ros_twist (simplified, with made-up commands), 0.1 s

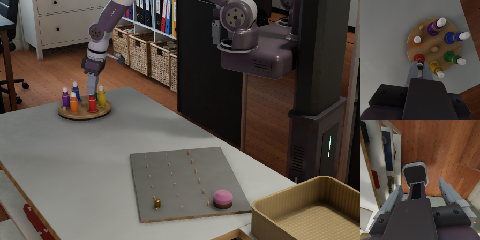R 328 -123 217, 0 0 -100, 0 -100 0, 94. L 547 395 104, 19 10 -98, 50 -86 1, 15. Base. Camera -883 1660 789, 58 -71 -39, -78 -62 -1

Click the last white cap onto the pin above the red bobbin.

right_twist: {linear: {x: 0.000, y: 0.000, z: 0.000}, angular: {x: 0.00, y: 0.00, z: 0.00}}
right_gripper: {position: 0.094}
left_twist: {linear: {x: 0.000, y: -0.001, z: -0.009}, angular: {x: 0.00, y: 0.06, z: 0.00}}
left_gripper: {position: 0.025}
cmd_vel: {linear: {x: 0.000, y: 0.000}, angular: {z: 0.00}}
